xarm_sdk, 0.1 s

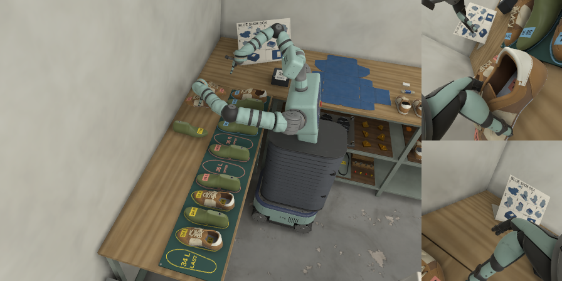R 540 -290 150, 29 0 -96, 0 -100 0, 81, tips 13 -11 103, 18 88 104, 3 89 105. L 662 10 83, 20 1 -98, -2 100 0, 70, tips 13 2 105, 18 -79 106, 4 -81 105. Base. Camera 153 1510 1348, 20 -67 -72, -96 -29 1
right.set_servo_cartesian([539.6, -290.4, 150.3, -179.9, -17.0, 0.2])
right.set_gripper_position(850)
right.move_thumb(12.7, -11.0, 102.9)
right.move_index(17.9, 88.5, 104.5)
right.move_middle(3.0, 89.5, 104.9)
left.set_servo_cartesian([662.2, 10.1, 82.7, 179.9, 11.8, -178.7])
left.set_gripper_position(733)
left.move_thumb(12.9, 2.4, 105.4)
left.move_index(18.1, -78.7, 105.9)
left.move_middle(3.7, -80.8, 105.5)
base.move(0.0, 0.0, 0.0)

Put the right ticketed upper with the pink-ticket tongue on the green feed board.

right.set_servo_cartesian([553.2, -280.7, 146.5, -179.9, -17.2, 0.4])
right.move_thumb(12.7, -11.1, 102.7)
right.move_index(17.9, 89.0, 104.2)
right.move_middle(3.1, 89.7, 104.9)
left.set_servo_cartesian([642.0, 42.3, 112.2, 179.9, 11.6, -178.7])
left.set_gripper_position(575)
left.move_thumb(13.0, -3.3, 106.3)
left.move_index(17.9, -74.2, 106.5)
left.move_middle(3.7, -79.9, 105.5)
base.move(-0.1, -0.2, 0.0)
